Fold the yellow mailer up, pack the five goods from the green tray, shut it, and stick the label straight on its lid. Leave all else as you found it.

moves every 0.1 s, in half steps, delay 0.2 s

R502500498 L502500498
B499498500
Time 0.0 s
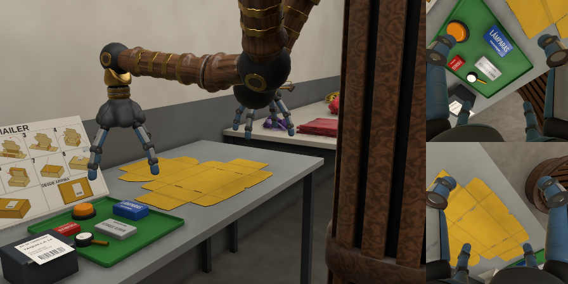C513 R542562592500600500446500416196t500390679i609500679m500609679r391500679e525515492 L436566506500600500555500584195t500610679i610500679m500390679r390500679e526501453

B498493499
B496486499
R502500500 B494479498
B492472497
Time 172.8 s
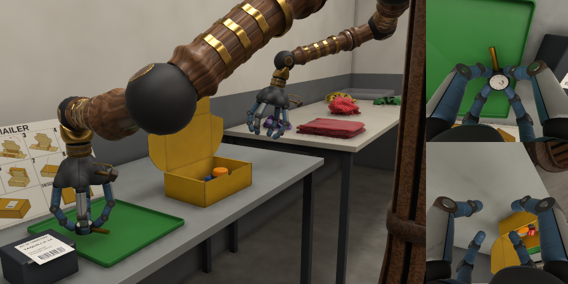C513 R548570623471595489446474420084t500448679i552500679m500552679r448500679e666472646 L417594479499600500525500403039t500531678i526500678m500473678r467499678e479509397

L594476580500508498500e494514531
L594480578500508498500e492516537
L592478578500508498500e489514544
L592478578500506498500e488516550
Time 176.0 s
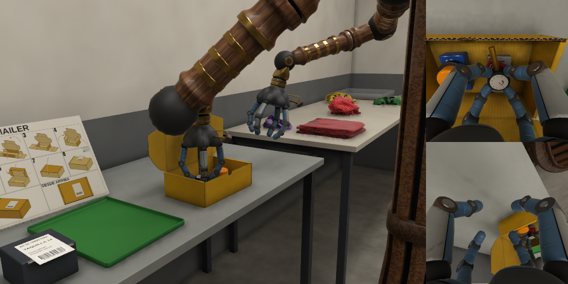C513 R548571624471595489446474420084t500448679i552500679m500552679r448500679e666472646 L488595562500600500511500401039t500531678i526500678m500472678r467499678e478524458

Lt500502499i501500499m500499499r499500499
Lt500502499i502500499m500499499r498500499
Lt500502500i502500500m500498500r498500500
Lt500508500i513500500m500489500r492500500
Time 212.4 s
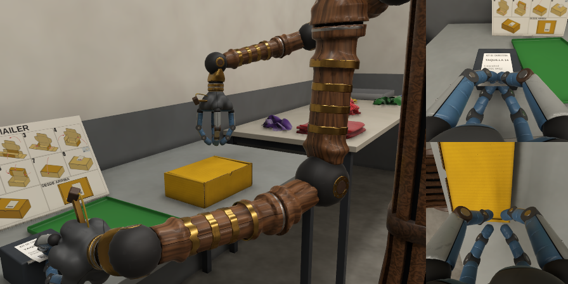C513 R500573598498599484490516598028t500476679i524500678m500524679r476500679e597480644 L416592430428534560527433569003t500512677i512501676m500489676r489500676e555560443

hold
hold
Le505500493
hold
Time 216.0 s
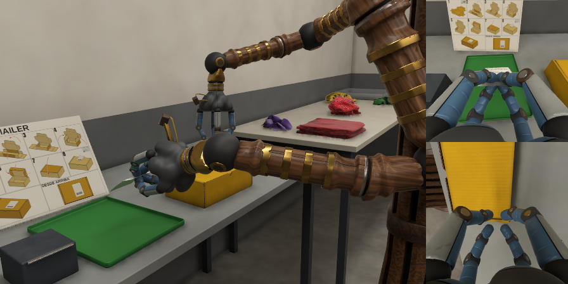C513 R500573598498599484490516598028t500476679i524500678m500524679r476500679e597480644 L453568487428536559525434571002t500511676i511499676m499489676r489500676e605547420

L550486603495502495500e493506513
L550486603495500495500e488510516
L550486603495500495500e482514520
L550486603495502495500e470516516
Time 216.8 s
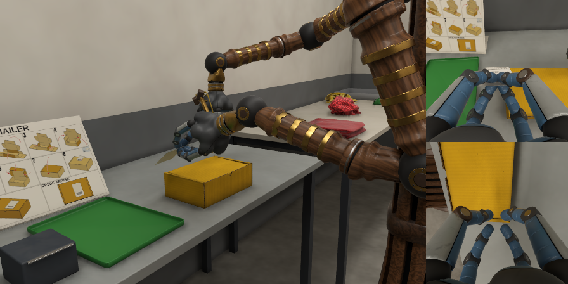C513 R500573598498599484490516598028t500476679i524500678m500524679r476500679e597480644 L476562535432546557520437575002t500511676i511500676m500489676r489500676e600551427

L573500588495502493500e462516535
L573502588495500495500e458516541
L573502588497500494500e447518544
L554518564497502494500e461512531
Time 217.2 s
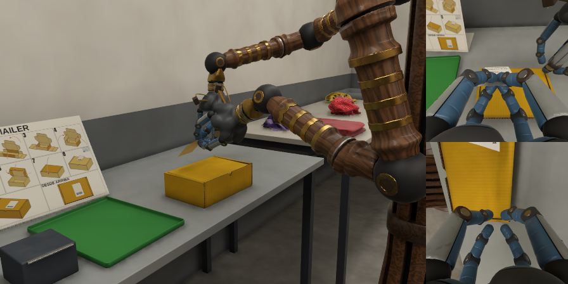C513 R500573598498599484490516598028t500476679i524500678m500524679r476500679e597480644 L491561556434551555517440578002t500511676i511500676m500489676r489500676e591555433

L525544525e495502505
L508558499
L505562491
L509560491
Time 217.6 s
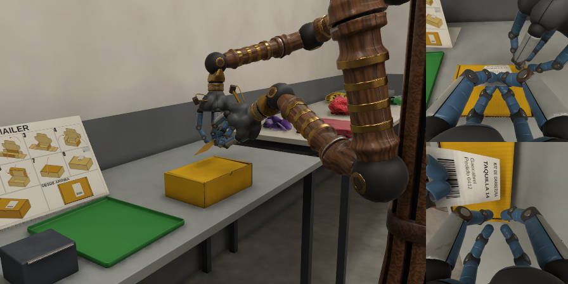C513 R500573598498599484490516598028t500476679i524500678m500524679r476500679e597480644 L502566570435555553515441579002t500511676i511500676m500489676r489500676e584557439

L513554488e518494478
L511536489e506498481
hold
hold
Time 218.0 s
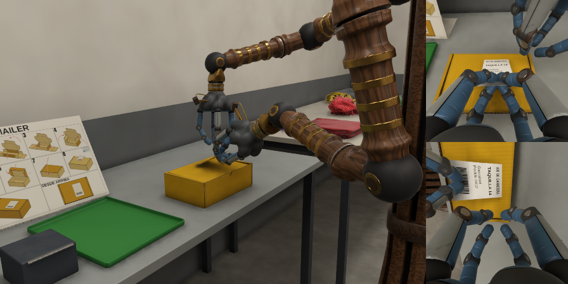C513 R500573598497599484490516598028t500476679i524500678m500524679r476500679e597480644 L504579568436555554515441579002t500511676i511500676m500489676r489500676e588556435

hold
hold
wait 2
Lt500495497r514498491
hold
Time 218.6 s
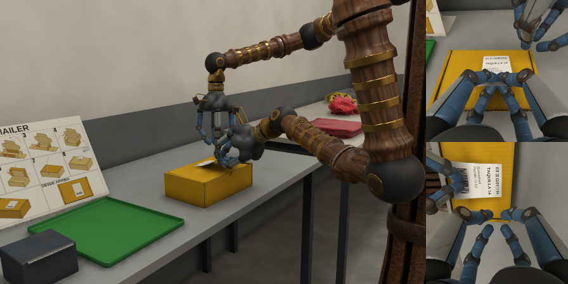C513 R500573598497599484490516598028t500476679i524500678m500524679r476500679e597480644 L505581568436555554516441579002t500511676i511500676m500489676r489500676e589556434

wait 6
Li489499494m498513492
hold
Lm500512493
hold
hold
hold
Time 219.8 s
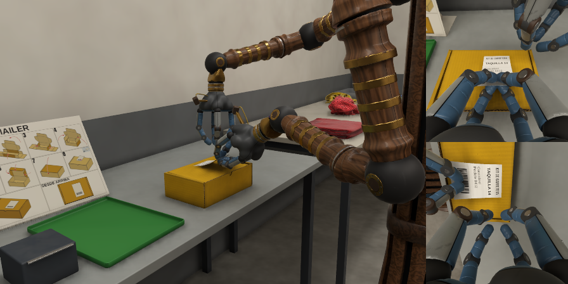C513 R500573598497599484490516598028t500476679i524500678m500524679r476500679e597480644 L505581568436555554516441579003t500511676i511500676m500489676r489500676e589556434

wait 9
Lm500513492r513498492
hold
hold
hold
hold
R480506470499500490500
R463512444498498480500
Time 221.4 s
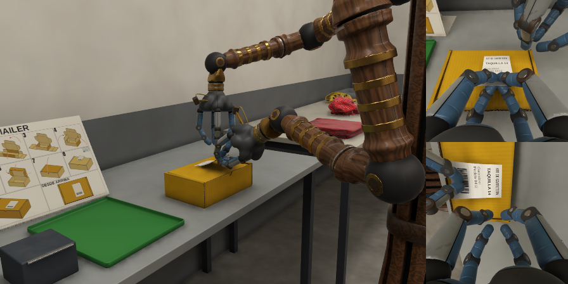C513 R500573598497599484490516598028t500476679i524500678m500524679r476500679e597480644 L505581568436555554516441579003t500511676i511500676m500489676r489500676e589556434

R456516433499498478500e394502450
R458518434499498478500e403500447
R475532444498498480500 Lt500496498m499514491
R491544457498498482500
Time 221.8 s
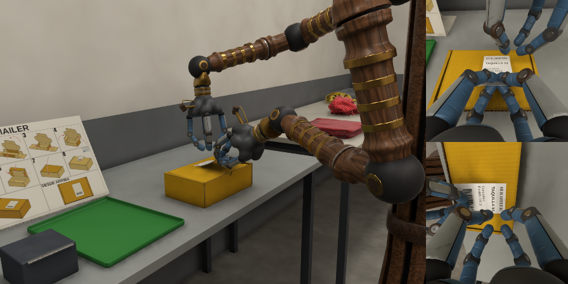C513 R492576587511598482492519598029t500476679i524500678m500524679r476500679e581481637 L504581567436555554515441579003t500511676i511500676m500489676r489500676e589556434

R499538476499500488500 Lr513500492
R503526490
R504518498
R504516498 Lm500511493
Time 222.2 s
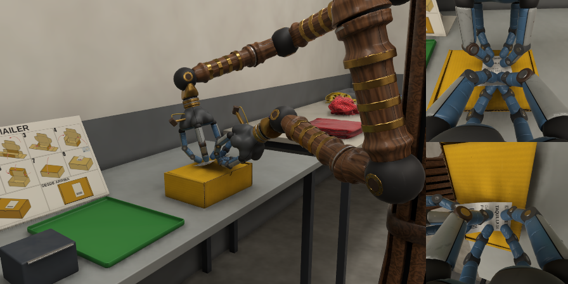C513 R490584579523595481494521598029t500476679i524500678m500524679r476500679e568486627 L505581567436555554515441579003t500512676i511500676m500489676r489500676e589556434

R504514498 L502500498
Ri503502502m502502502
Ri504502503m502504503
Ri505503504
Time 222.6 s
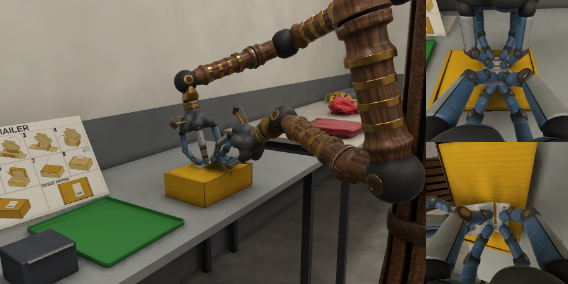C513 R490585579522596481494521598025t500476679i520498677m498521677r476500679e568487626 L505581567436555554516441579003t500512677i511500676m500489676r489501676e589555434

Ri506503504m503505504
Rm503506504
Ri508504504m504507504
hold
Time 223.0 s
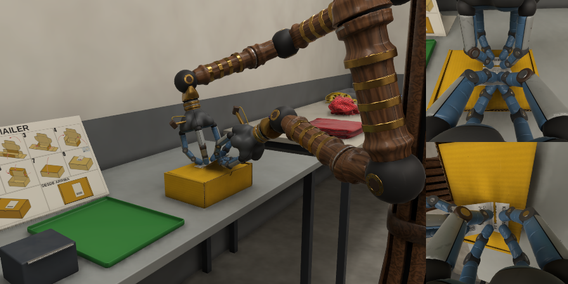C513 R490585579522596481493521598025t500476679i520498677m498521677r476500679e568487626 L505581567436555554516441579003t500512677i511500676m500489676r489501676e589556434

Ri509504504m504508504
Ri509505504m505509504
Ri510505504
Ri511505504m505510504 Li491499494r512499492
Ri511505504 Lt500498499i496499498m500505497r506500497
Rm505511505 Lt500501500i501500500m500499500r499500500
Ri512505505
Rm505511505 Lt500502500i502500500m500499500r498500500
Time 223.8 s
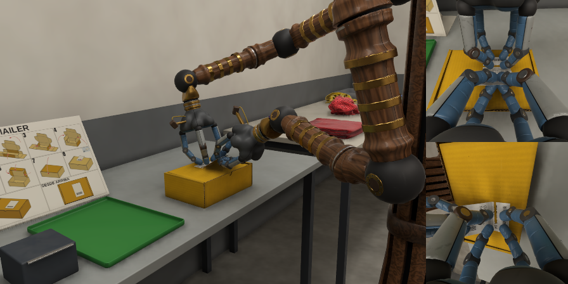C513 R491585579522596481493521598026t500476679i521499678m499521678r476500679e568487626 L505581567436555554516441579003t500512677i511500676m500489676r489500676e589556434

R502512498i512505505m505512505 Lt500502500i502500500m500498500r498500500
Ri513506505 Lt500504500i504500500m500497500r496500500
Rm505513506 Lt500507501i507500501m500491501r490500501
Lt500507502i508500502m500489502r488501502
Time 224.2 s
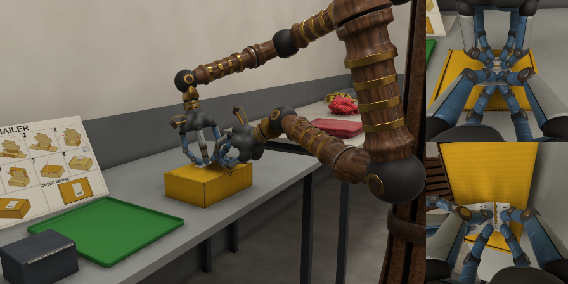C513 R491585579522596481493521598026t500476679i522500678m500522678r476500679e568487626 L505581567436555554515441579008t500514677i514501676m500487676r487500677e589556434

Ri514505506 Lm501489503r487502503
Rm505513506 Lt500503501i504499501m501495502r488503503
Lm500500501r491503503
L504500498m500502500
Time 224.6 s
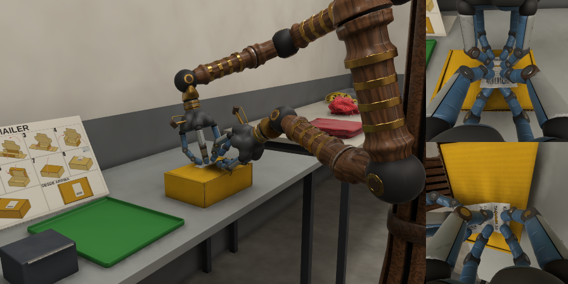C513 R490585579522596481493521598027t500476679i523501678m500523678r476500679e568487626 L505581567436555554515441579026t500522679i521501678m500476678r478498677e589556434

Ri514503506m505513505 L507500495r496503502
L509500493
L513500492r500503500
Ri515502506m505514505 L517500490e504498483
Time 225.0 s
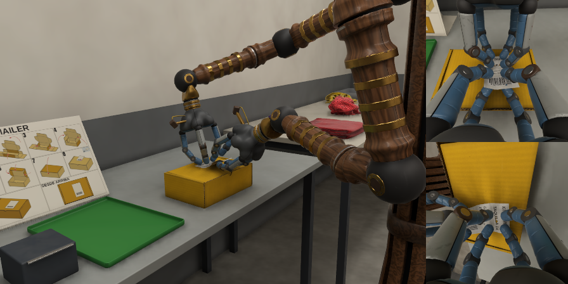C513 R490585579522596481494521598027t500476679i523501678m500523679r476500679e568487626 L505581567436555553515441579028t500524679i523500678m500476679r471499680e589555434

L522498485r503503499e506496479
L524498481r504501498e516492478
L515500486r504499499e511494487
Ri515501506 Lr504498499
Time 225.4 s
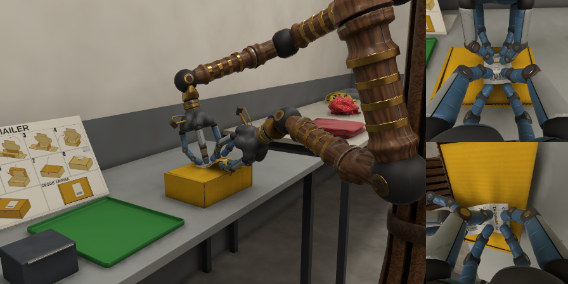C513 R490585579522596481494521598028t500476679i523501678m500523679r476500679e568487626 L508581565436555554516441579028t500524679i523500678m500476679r471502680e591555431

hold
Ri516501506
Ri516500506
hold
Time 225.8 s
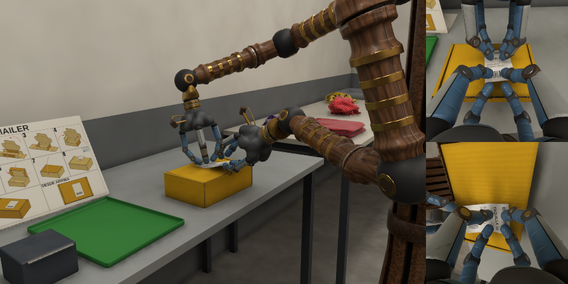C513 R490585579522596481494521598028t500476679i523501679m500523679r476500679e568487626 L510581563436555554516441579028t500524679i523500678m500476679r476501679e592554429

Rm505514506
L500502500
Ri516499506
hold
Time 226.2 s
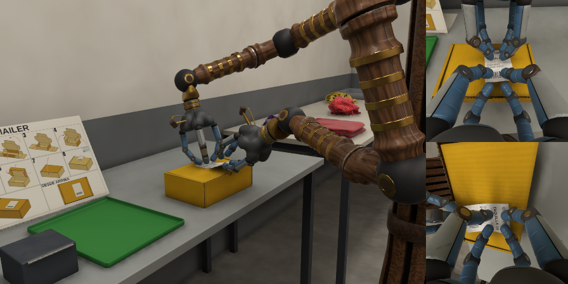C513 R490585579522596481494521598028t500476679i523501679m500523679r476500679e568487626 L510581563436555554516441579028t500524679i523500678m500476679r476500679e592554429

Ri517499506
hold
Rm504515506
Ri517498506
Rm504516506
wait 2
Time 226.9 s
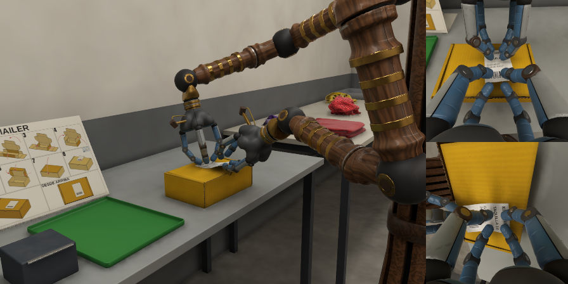C513 R490585579522596481494521598027t500476679i523501679m501523679r476500679e568487626 L510581563436555554516441579028t500524679i523500678m500476679r476500679e592554429

hold
hold
Rm504517506
Ri517497507
Rm503517506
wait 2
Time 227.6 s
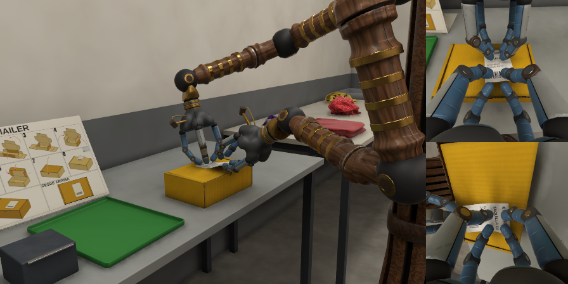C513 R490585579522596481494521598027t500476679i523501679m501523679r476500679e568487626 L510581563436555554516441579028t500524679i523500678m500476679r476500679e592554429

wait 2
Rm503517506
Ri518497507
Ri518497506
Rm503518505
Ri518497506
Rm502517506
